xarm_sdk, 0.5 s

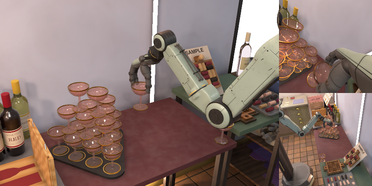R 654 151 1060, -1 0 -100, 100 8 -1, 78, tips 20 8 149, 31 105 150, 8 104 150, -13 51 67. Base. Camera -396 780 1638, 77 -46 -45, -50 -86 2
arm.set_servo_cartesian([654.4, 150.6, 1060.4, -179.5, 0.2, 94.4])
arm.set_gripper_position(572)
arm.move_thumb(19.9, 7.8, 148.6)
arm.move_index(30.8, 104.7, 149.6)
arm.move_middle(8.1, 104.1, 150.0)
arm.move_ring(-13.4, 51.4, 66.9)
base.move(0.0, 0.0, 0.0)

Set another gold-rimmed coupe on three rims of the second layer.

arm.set_servo_cartesian([714.2, 251.7, 1109.8, -179.8, 0.1, 99.6])
arm.set_gripper_position(466)
arm.move_thumb(20.6, 22.3, 148.5)
arm.move_index(30.0, 96.8, 149.6)
arm.move_middle(8.1, 97.3, 149.5)
arm.move_ring(-13.3, 50.5, 67.4)
base.move(-0.1, 0.0, 0.0)
